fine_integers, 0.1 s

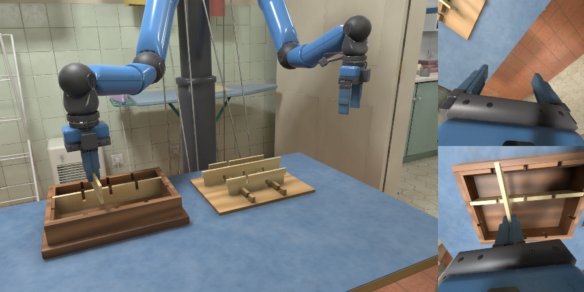R 381 -613 945, -2 1 -100, 11 99 1, 5. L 575 111 1037, 0 0 -100, -28 96 0, 94. Camera 1163 -796 1252, -77 55 -31, 59 81 -3
38141,-61330,94487,-1700,-31197,-142,487,57534,11104,103687,-4393,31096,8,9400

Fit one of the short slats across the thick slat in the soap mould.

37595,-63829,94249,-3056,-31039,-52,44,57518,11118,103689,-4393,31097,12,9400
